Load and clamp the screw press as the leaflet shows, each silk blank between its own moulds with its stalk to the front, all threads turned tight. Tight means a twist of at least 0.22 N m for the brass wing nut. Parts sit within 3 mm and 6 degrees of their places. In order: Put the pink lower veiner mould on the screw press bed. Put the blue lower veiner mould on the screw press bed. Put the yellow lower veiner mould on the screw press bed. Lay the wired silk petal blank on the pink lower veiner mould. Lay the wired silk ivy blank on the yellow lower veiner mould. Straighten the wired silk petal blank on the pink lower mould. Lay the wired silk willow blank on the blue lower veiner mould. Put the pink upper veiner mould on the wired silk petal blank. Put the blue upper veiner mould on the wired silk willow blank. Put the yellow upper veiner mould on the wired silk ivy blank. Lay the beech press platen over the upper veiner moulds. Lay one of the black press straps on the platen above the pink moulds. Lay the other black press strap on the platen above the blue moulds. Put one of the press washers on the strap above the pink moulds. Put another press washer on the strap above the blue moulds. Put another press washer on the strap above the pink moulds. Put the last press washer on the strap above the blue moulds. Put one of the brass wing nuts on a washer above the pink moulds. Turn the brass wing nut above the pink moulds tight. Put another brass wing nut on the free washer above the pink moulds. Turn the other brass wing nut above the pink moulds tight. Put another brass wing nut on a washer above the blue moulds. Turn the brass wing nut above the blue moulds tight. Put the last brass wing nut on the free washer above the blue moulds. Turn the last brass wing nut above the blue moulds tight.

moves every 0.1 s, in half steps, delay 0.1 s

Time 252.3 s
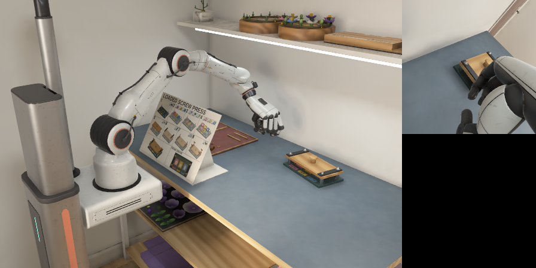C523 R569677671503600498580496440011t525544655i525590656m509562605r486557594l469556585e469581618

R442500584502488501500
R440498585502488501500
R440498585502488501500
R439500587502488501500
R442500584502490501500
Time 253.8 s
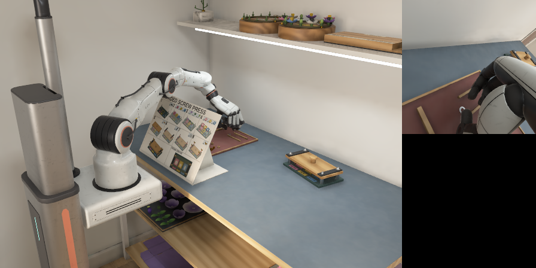C523 R534694723503600498592497461011t525544655i525590656m509562605r486557594l469556585e456609641

hold
hold
hold
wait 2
R499498494
hold
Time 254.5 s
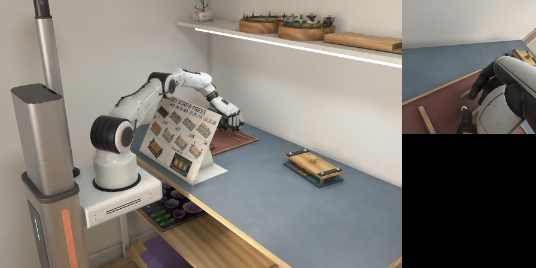C523 R534695724503600499592497461011t525544655i525590656m509562605r486557594l469556585e456609641

R501496496
hold
hold
R498510496500498500500
R496520495498498499500
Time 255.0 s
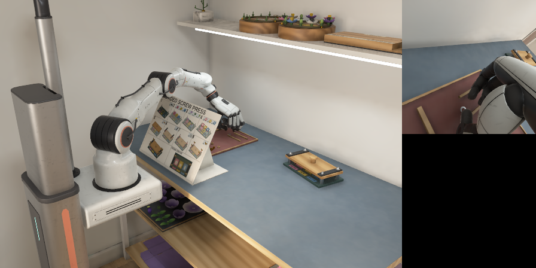C523 R534695723502600499592497461011t525544655i525590656m509562605r486557594l469555585e456609641

R496520495
R498514496
R501506496
R500502497
hold
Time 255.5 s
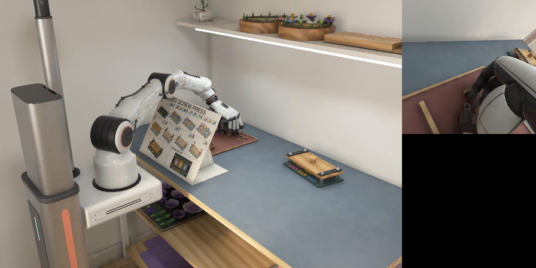C523 R534699723503600498592496461011t525544655i525590656m509562605r486557594l469556585e456610642

R500498497
hold
Ri499500500
hold
R500500497
R500502497
Rt499500500
R500502497
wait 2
Rt500505500i500495500
hold
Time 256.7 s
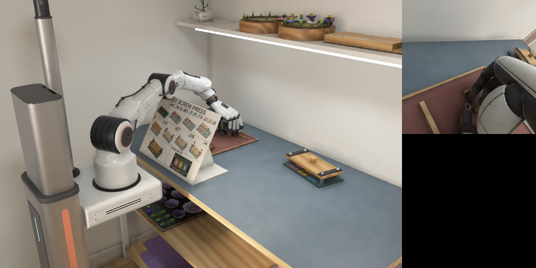C523 R534700723503600498592496461011t524544654i525590656m509562605r486557594l469556585e456610642

hold
Rt500502500i500495500
R497504498t500502500i501495500
Ri501495500
Rt500503500i501495500
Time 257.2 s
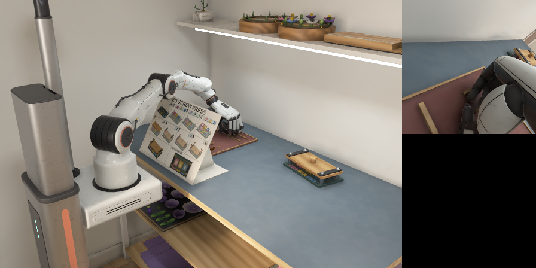C523 R534699723503600498592496461002t524550654i525585657m509562605r486557594l469556585e457610642

Rt500503500i500495500
Rt500503500i500495500
Rt500503500i500495500
Rt500503500i501495500
Rt500500499i500498499r500500499l501500499
Rt501502498i501496497m500500496r500500496l501501496
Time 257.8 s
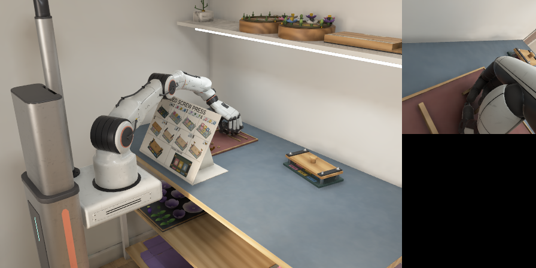C523 R534699723504600498592496461000t524552655i526582657m509562605r486557594l469556585e456610642

hold
Rt501504499i501495499m500500495r500500496l501501496
Rm500500495r500500496l501501497
Rr500500496l500501497
R497504498t500504498m500500496r500501496l500501497
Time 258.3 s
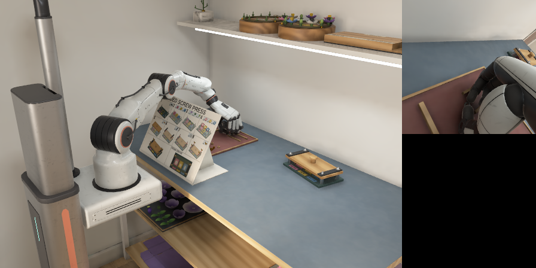C523 R534699723503600498592496461000t525552655i526582657m509562598r486557588l470557579e456610642

Rm500500496r500501496l500501497
hold
Rm500501496r499501497l500501497
hold
hold
